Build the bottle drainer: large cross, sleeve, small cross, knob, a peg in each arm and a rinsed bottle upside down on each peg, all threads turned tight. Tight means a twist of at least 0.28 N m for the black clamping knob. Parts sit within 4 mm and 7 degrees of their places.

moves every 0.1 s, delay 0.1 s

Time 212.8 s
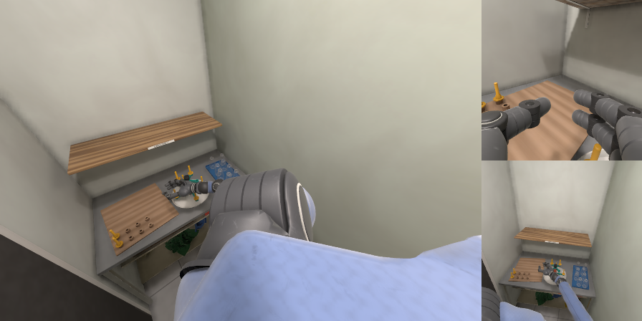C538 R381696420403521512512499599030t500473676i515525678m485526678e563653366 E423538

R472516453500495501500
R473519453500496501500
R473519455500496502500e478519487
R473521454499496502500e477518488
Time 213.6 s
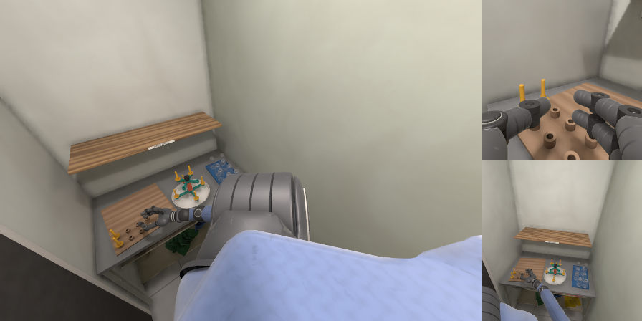C538 R355715380401516501501500600030t500473676i515525678m485526678e544671353 E423538

R474522457500496501500
R476519460500496501500
R482513469
R489508480500498500500
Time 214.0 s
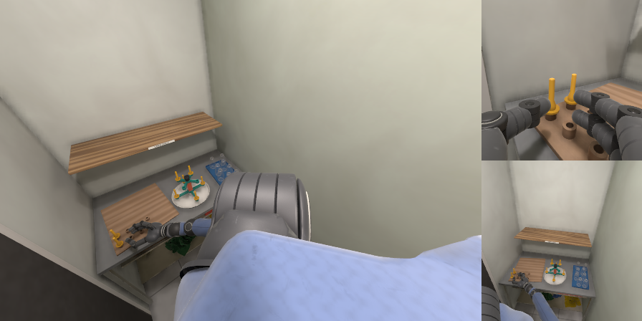C538 R344725362401514495495500600030t500473676i515525678m485526678e533679345 E423538

R496502491
hold
hold
hold
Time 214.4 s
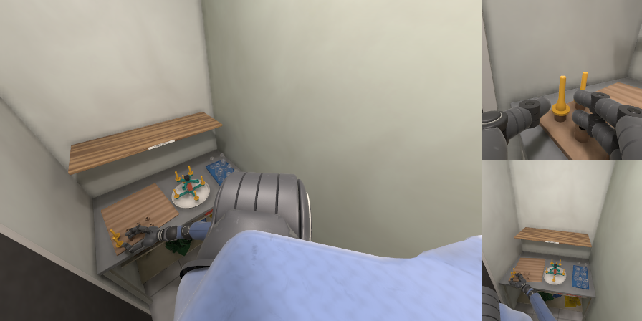C538 R342726359401514494494500600030t500473676i515525678m485526678e530681343 E423538

R492501498
R484504497
R477505497
R475505497e473503500
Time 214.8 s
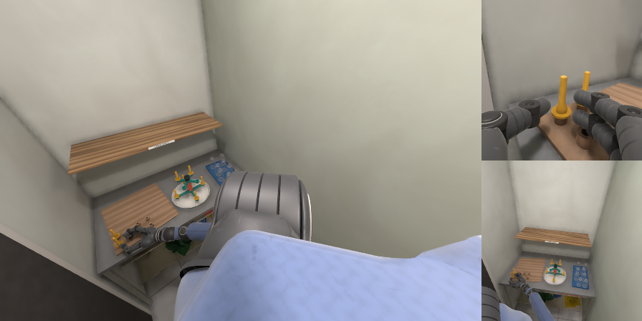C538 R337728358401514494494500600030t500473676i515525678m485526678e526682342 E423538

R478504498500501500500e476502500
R485503498
R493501498
hold
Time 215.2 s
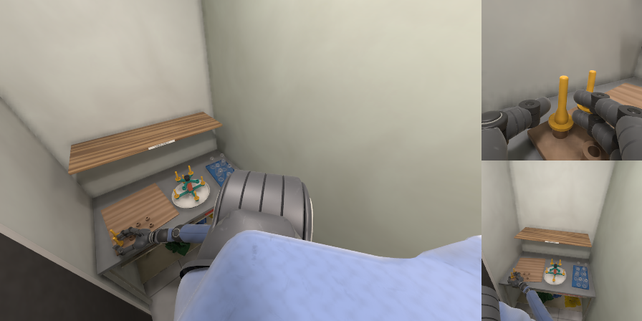C538 R329731358401514494494500600030t500473676i515525678m485526678e516683341 E423538

hold
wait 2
R500498499t500505500i500495500m500495500
hold
R500498499t500505500m500495500
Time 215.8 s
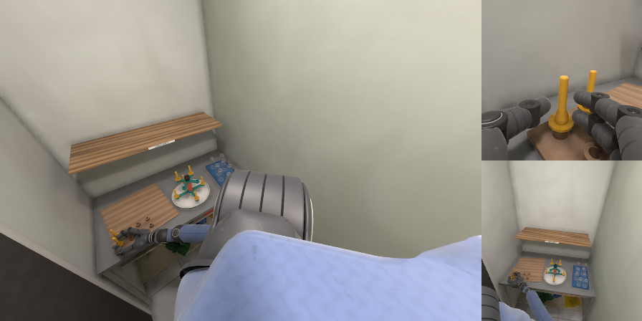C538 R328731358401514495494500600028t500474676i515525678m485525678e516683341 E423538

Rt500505500i500495500m500494500
Rt500504500i500495500m500495500
Rt500504500i500495500m500494500
Rt500504500i500495500m500500499
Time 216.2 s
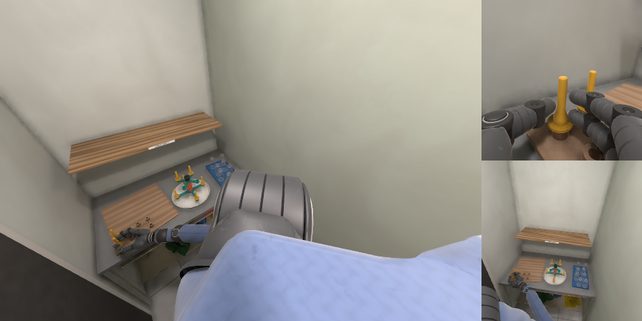C538 R328731358401514495495500600016t500481676i515518678m485519679e516683341 E423538

Rt500505500i500495500
Rt500499500i500495500
Rt500504498i500497498m500494498
Rt500512495i500492496m500488497
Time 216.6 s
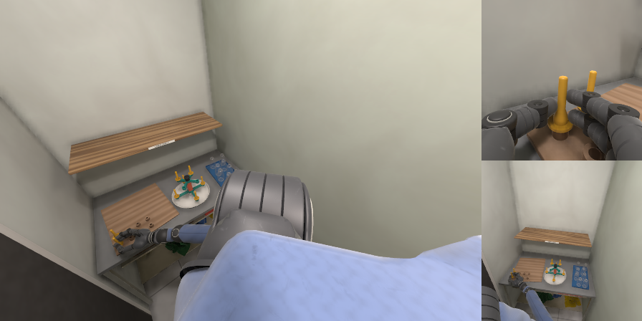C538 R328731358401514495494500600012t500483677i515514679m485520678e516683341 E423538

Rt500520491i500487494m500483494
Rt500521491i500485494m500483494
hold
R501497499t500519491m500483494
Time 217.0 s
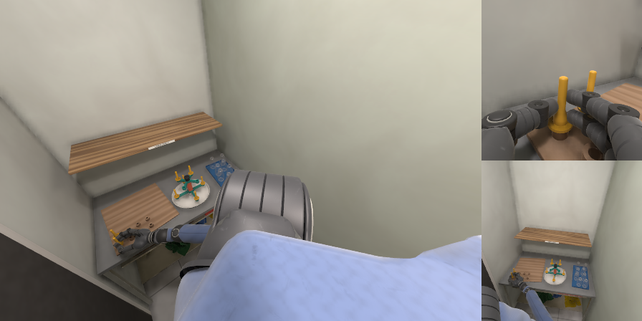C538 R328731358401514495495500600008t500485676i515514678m485518678e516683341 E423538

R501490499
R503481500
R511476508
R521476518
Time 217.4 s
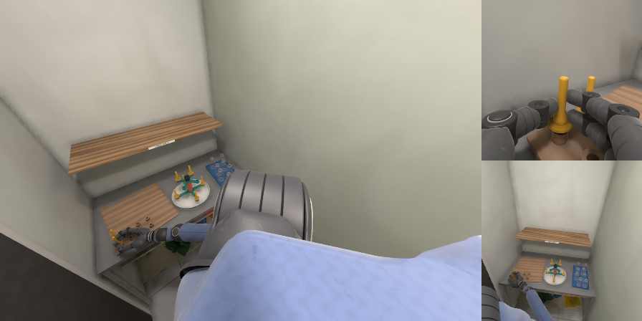C538 R329727358401514495495500600008t500485676i515514678m485517678e517683342 E423538

R530479529500502500500
R535481536500503500500
R537481538500502500500e533484520
R537479537500502500500e532482521
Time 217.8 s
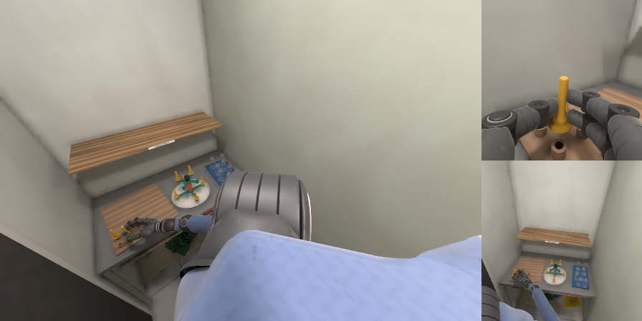C538 R343717372401515498498500600008t500485676i515514678m485517678e533676350 E423538

R537475538500502500500e533480520
R535473536e531479519
R534472535500502500500e530478518
R534470534
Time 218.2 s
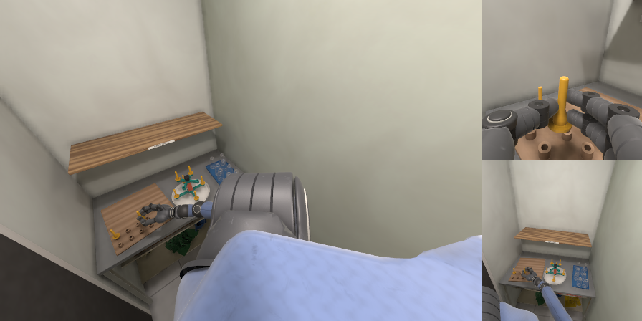C538 R357707387401515499499500600008t500485676i515514678m485517678e544669356 E423538

R534468534500501500500
R534468533500501500500
R534467533500502500500
R535467533e528474514
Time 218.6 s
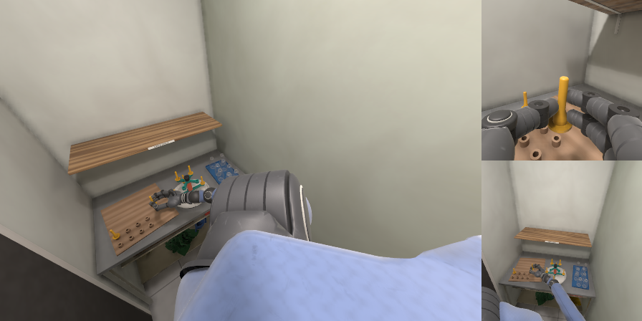C538 R372694403401516502502501600008t500485676i515514678m485517678e558658364 E423538

R535470534499501500500e527473513
R536471535499502501500e525474510
R537476535500502501500e524477506
R539481537e523479504
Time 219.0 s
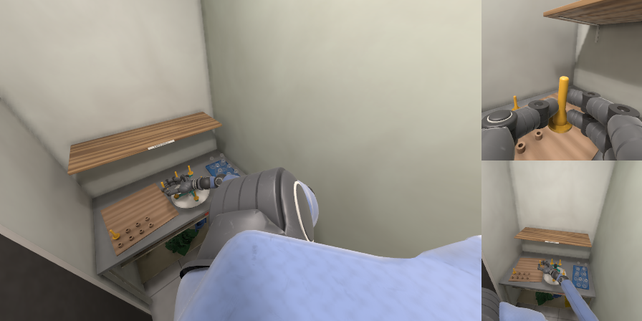C538 R387681418401516504504502600008t500485676i515514678m485517678e570646369 E423538

R540490538500501501500e520482502
R540498538500502501500
R538510536
R536522533501501501500
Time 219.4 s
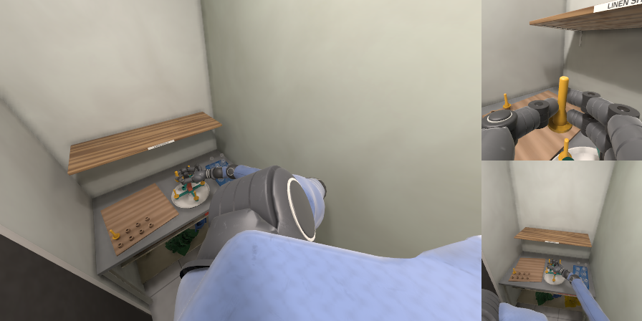C538 R407677438401516506506502600008t500485676i515514678m485517678e581637369 E423538

R532533529e499502500
R526536524501501501500e494504501
R519522519501501501500e494502502
R514507514i500484493e497499503
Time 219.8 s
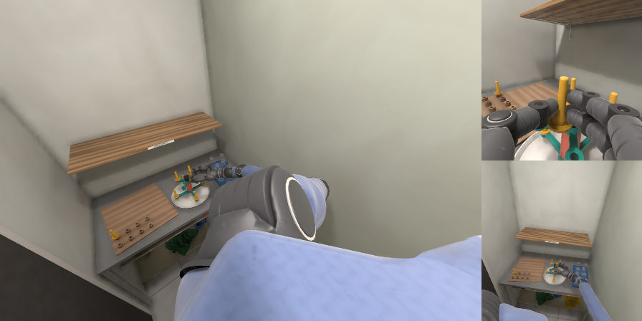C538 R419689449401514507507501600008t500485676i515514678m485517678e581637369 E423538

R508500507e499499503
Re498500502
hold
hold
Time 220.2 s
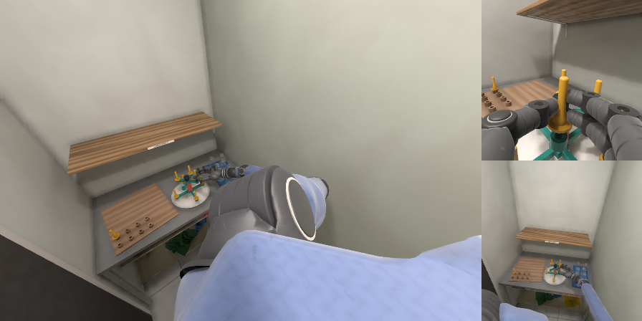C538 R423691453401514507507500600008t500485676i515514678m485517678e581637369 E423538

hold
hold
R500503498502500500500
R500507498
R500509499501500501500
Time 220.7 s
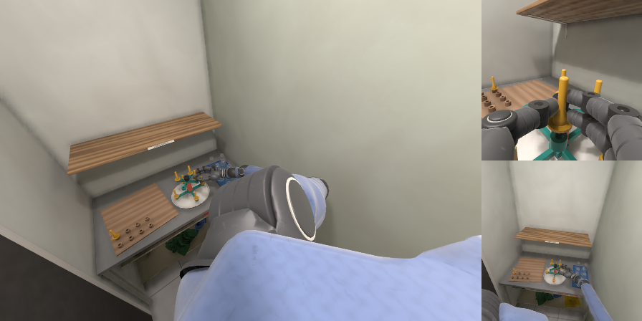C538 R423692453401514508507499600008t500485676i515514678m485517678e581637369 E423538

R500510499
R500512498
R500514498
R499515499
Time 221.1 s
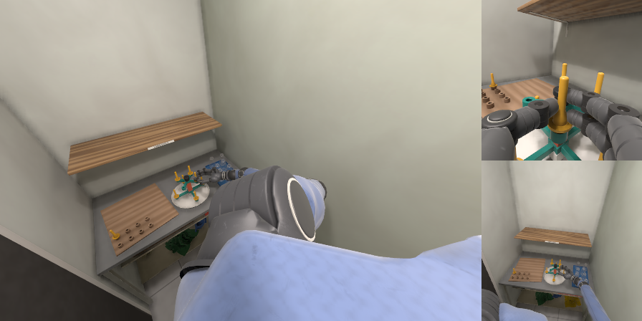C538 R423697453401513508507498600008t500485676i515514678m485517678e579639369 E423538

R499514499
R500514498
R500513499499501498500
hold
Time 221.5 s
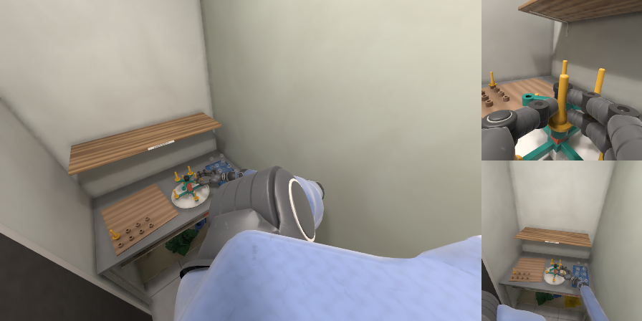C538 R423699455401511508507497600008t500485676i515514678m485517678e576641370 E423538

R500513498
R500512498t500515493i500489495m500487495
R500505498t500505498i500496499m500496499
R500498498t500499500i500501500m500501500e503494504
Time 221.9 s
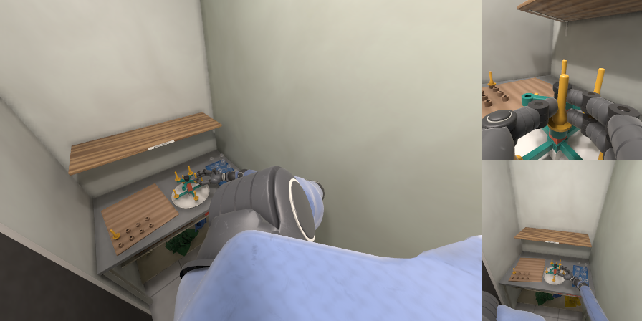C538 R423699455401512508508497600009t500485676i515514678m485517678e576641370 E423538

R499497498t500498500i500502500m500502500e502495504
Rt500497500i500503500m500503500e499498503
Rt500497500i500504500m500505500
R500498498t500491500i500509500m500510500
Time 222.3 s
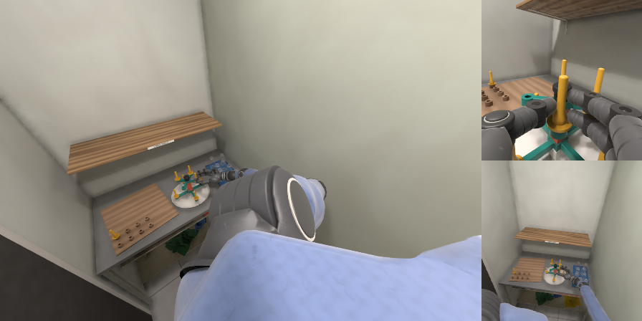C538 R423698453401513508508498600014t500481676i515516678m485519678e579639369 E423538

R502498498i500508500m500510500
R505498499t500495500
R512495498i500503500m500499500
R518489497
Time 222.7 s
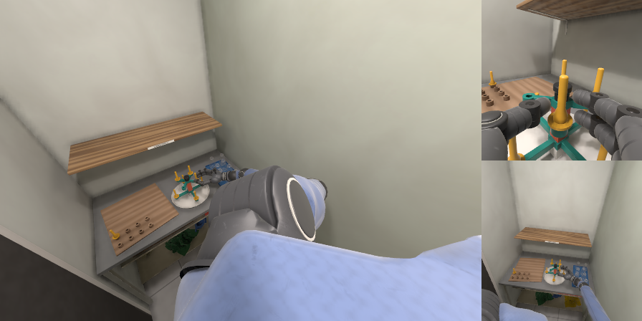C538 R425698453401513508508498600031t500473676i515524678m485529678e580639369 E423538

R522477492
R518470484
R496484471
R472502460
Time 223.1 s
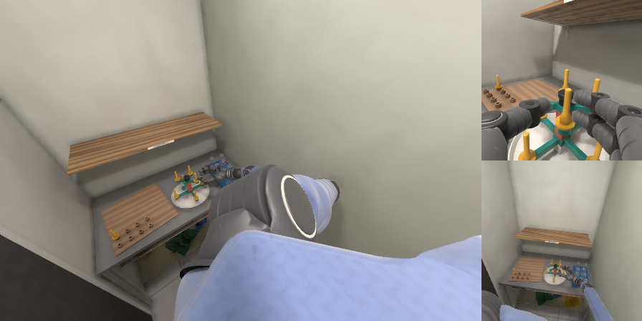C538 R430689446401514509508498600030t500473676i515526678m485526678e589635363 E423538

R459512457e485523491
R457514459e481523493
R457514460e478525494
R457515460e476526493
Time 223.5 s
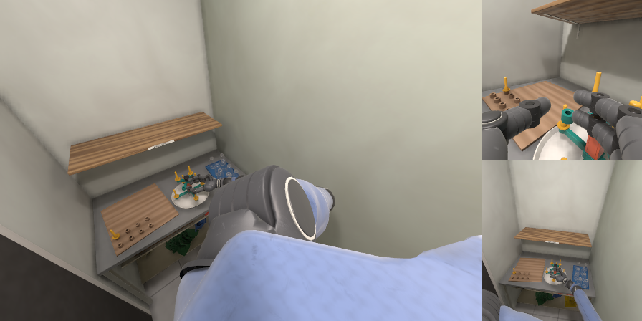C538 R415694430401513509508498600030t500473676i515526678m485526678e585643360 E423538

R456514461499500501500e474526494
R456514461
R456514462
R456514463
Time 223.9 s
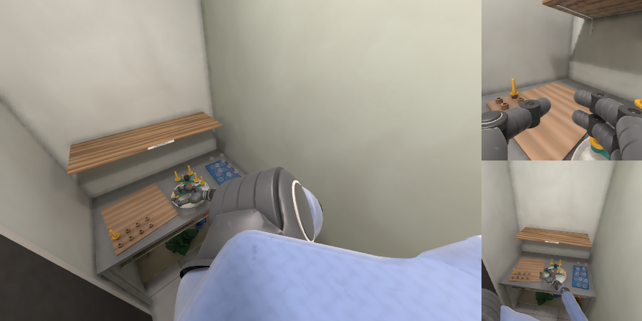C538 R395701413401512509509499600030t500473676i515526678m485526678e574654356 E423538

R456515463
R455515463
R455515463500499499500e464521492
R455514463e463520492
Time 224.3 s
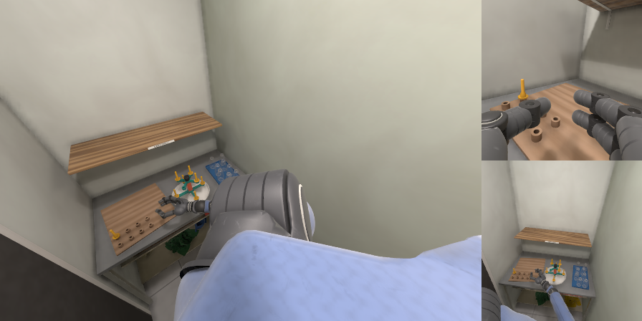C538 R375709398401512508508499600030t500473676i515526678m485526678e560667350 E423538

R456515465e462521489
R456515465e461521486
R455515466e459519485
R455516467e457518485
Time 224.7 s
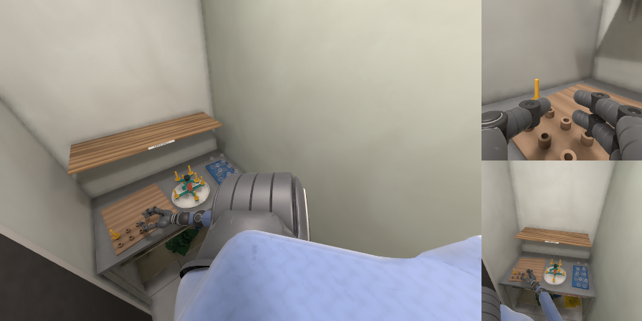C538 R354717382401512508508499600030t500473676i515526678m485526678e543676345 E423538

R454517470500500499500
R456517474499500499500
R468512480
R481507485
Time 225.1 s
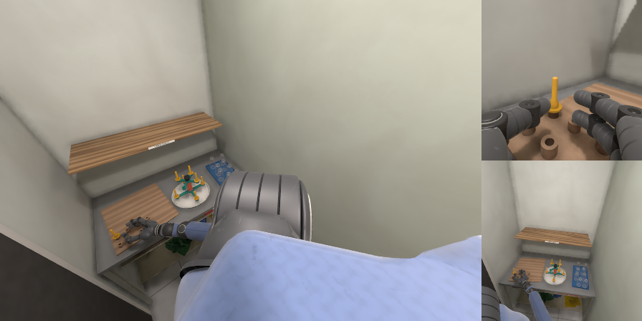C538 R333726370401513508508500600030t500473676i515526678m485526678e521685336 E423538

R492502492
hold
hold
hold
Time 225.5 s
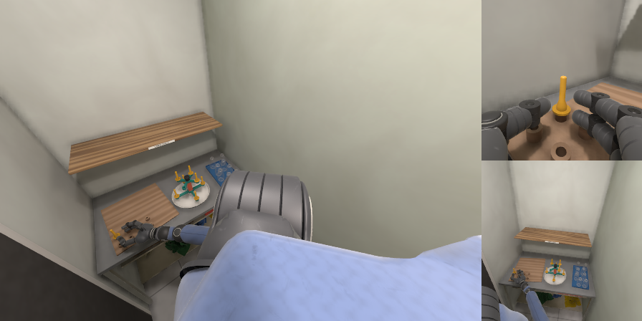C538 R331727368401513508508500600030t500473676i515526678m485526678e518686335 E423538

R493501500
R484504500
R477505501
R475506501
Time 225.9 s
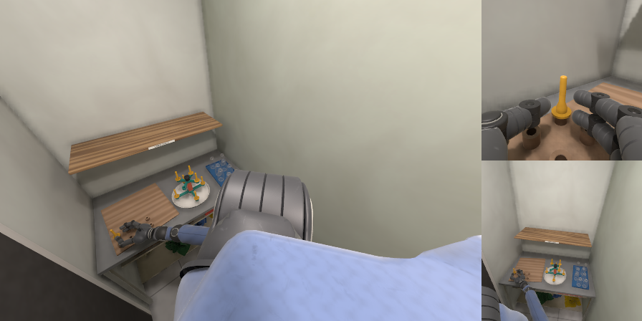C538 R326728369401514508508500600030t500473676i515526678m485526678e514686335 E423538

R479504500
R485502500e482499503
R493500500e490498504
hold
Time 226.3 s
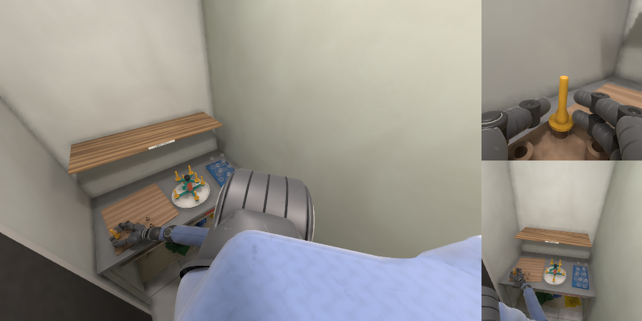C538 R318731369401513508508500600030t500473676i515526678m485526678e505686335 E423538

hold
hold
R500499499t500504500i500496500m500497500
Rt500505500m500496500
R500498499t500505500i500496500m500496500
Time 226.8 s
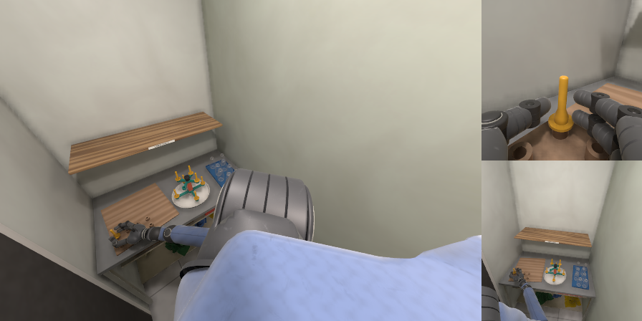C538 R317731369401514508508500600026t500475676i515524678m485524678e504686335 E423538

Rt500505500i500496500m500496500
Rt500505500i500496500m500496500
Rt500505500i500496500m500496500
Rt500505500i500496500m500495500
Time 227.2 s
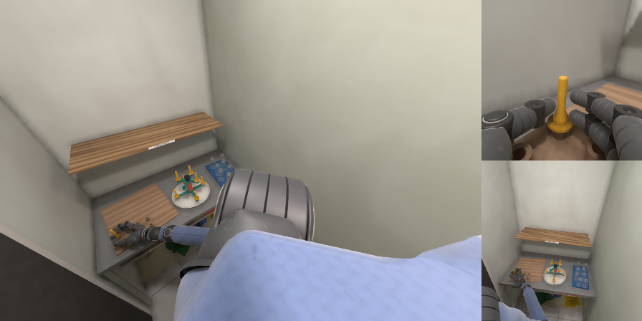C538 R317731369401514508508500600017t500481676i515520678m485520678e504686335 E423538

Rt500502500i500496500m500499500
Rt500499500i500496500
Ri500495500m500500499
Ri500495500
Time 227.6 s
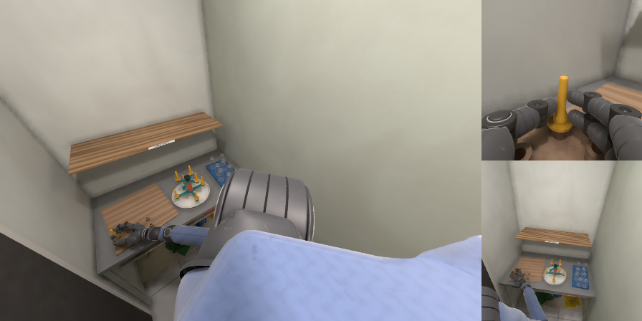C538 R317731369401514508508500600012t500483677i515515678m485520678e504686335 E423538

Rt500506498i500498499m500496499
Rt500514494i500494496m500490497
Rt500521491i500488494m500484495
R501497499t500518492m500486495
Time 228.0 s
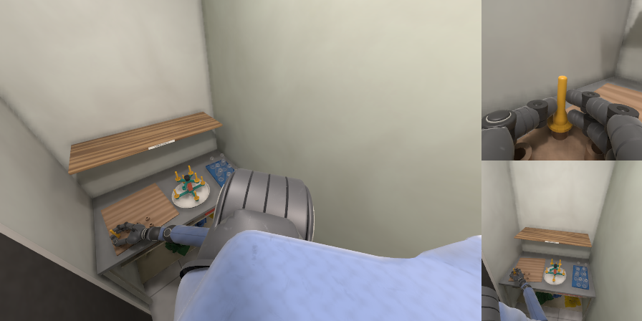C538 R317731369401514508508500600010t500484676i515514678m485518678e504686335 E423538

R501490499t500513494i500490496m500489496
R503481500501501500500
R512476507501503500500
R523474515500505500500
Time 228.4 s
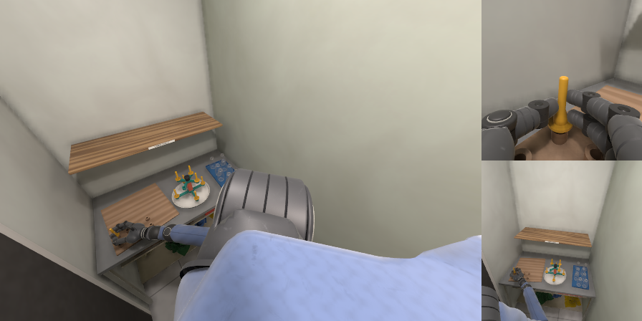C538 R318726370401514509509500600009t500485676i515514677m485518678e508686335 E423538

R531474523499509499500
R537476528500511499500t500514494i500489496m500488496e532500496
R540477531500511499500t500516493i500487495m500486495e533498497
R541476533500511500500t500518492i500486494m500485494e532497497
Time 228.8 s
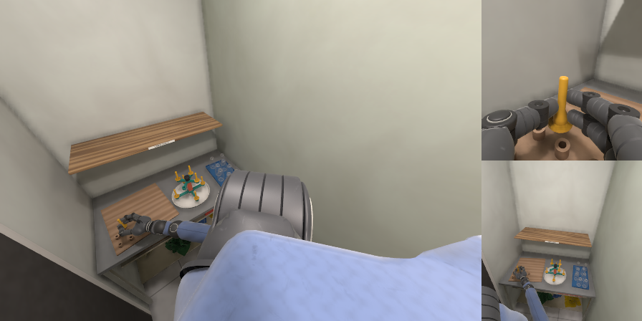C538 R330717379403516520520500598009t500485676i515514677m485518678e518686334 E423538

R539474531501510501500t500519491i500485494m500484494e530497497
R538473530501510501500e528496497
R539470530501509501500
R539468529501509502500
